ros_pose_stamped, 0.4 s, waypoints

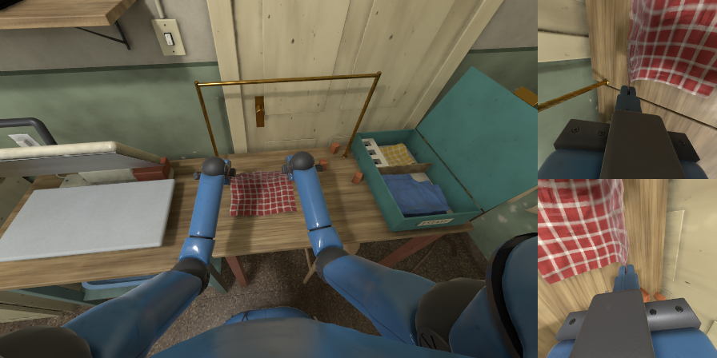R 669 -152 129, 53 4 -85, 84 6 53, 2. L 671 109 131, 53 -6 -85, -84 9 -53, 2. Base. Head -6 53. Camera 104 -7 829, 60 -6 -79, -10 -100 0
right_pose: {position: {x: 0.6692, y: -0.1524, z: 0.1292}, orientation: {x: 0.656, y: 0.702, z: 0.203, w: 0.190}}
right_gripper: {position: 0.0018}
left_pose: {position: {x: 0.6713, y: 0.1092, z: 0.1311}, orientation: {x: -0.642, y: 0.715, z: -0.206, w: 0.186}}
left_gripper: {position: 0.0018}
base: {forward: 0.0000, left: 0.0000, turn_left: 0.000}
head: {pan: -0.099, tilt: 0.918}

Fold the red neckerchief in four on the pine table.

right_pose: {position: {x: 0.6390, y: -0.1555, z: 0.1130}, orientation: {x: 0.650, y: 0.691, z: 0.230, w: 0.217}}
right_gripper: {position: 0.0000}
left_pose: {position: {x: 0.6408, y: 0.1080, z: 0.1151}, orientation: {x: -0.637, y: 0.703, z: -0.235, w: 0.213}}
left_gripper: {position: 0.0000}
base: {forward: 0.0001, left: 0.0000, turn_left: 0.000}
